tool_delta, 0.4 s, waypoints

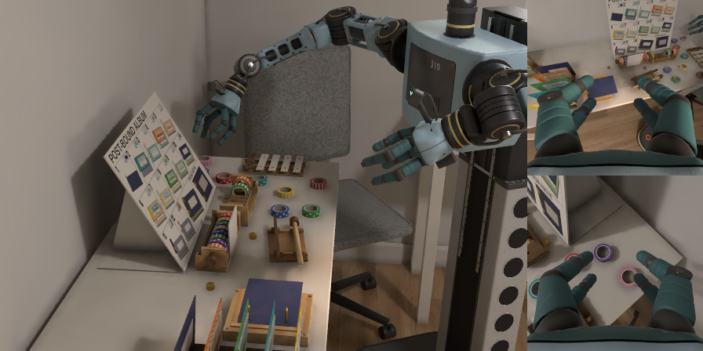R -154 716 1839, -48 74 -46, -69 0 73, 56, tips 19 -36 131, 19 36 131, -19 36 131, -19 -36 131. L 202 497 1138, -79 53 32, 37 0 93, 56, tips 19 36 131, 19 -36 131, -19 -36 131, -19 36 131. Base. Camera 814, 0 42 91, 100 0 0

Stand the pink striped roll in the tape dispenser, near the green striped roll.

R472531510493500508501t500499500i500500500m500500500r500500500 L500500500500500500501t500500500i500500499m500500500r500500500
